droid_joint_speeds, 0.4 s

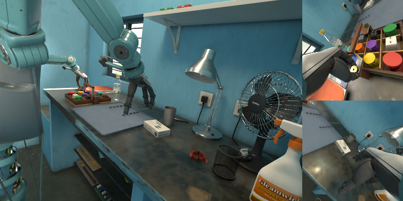R joints 23 146 -57 127 -1 15 118, 302 -500 206, 0 0 -100, 100 0 0, 96, tips 15 -12 123, 21 106 124, 4 106 125. L joints 72 54 -62 68 100 -65 -47, 576 352 87, 0 0 -100, -61 79 0, 20, tips 15 -29 124, 21 -64 125, 4 -64 125. Torso joints 332. Base. Camera -102 -837 376, 79 56 -25, 60 -79 13

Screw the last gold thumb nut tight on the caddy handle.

[0.00, 0.01, 0.00, 0.00, 0.00, 0.01, 0.00, 0.00, 0.000, 0.000, 0.000, 0.000, 0.000, 0.000, 0.000, 0.000, 0.000, -0.09, 0.24, -0.12, 0.82, -1.29, 0.36, 2.46, 0.75, 0.000, 0.014, 0.002, 0.000, -0.009, 0.001, 0.000, -0.007, 0.001, -0.003, 0.000, 0.000, 0.000]
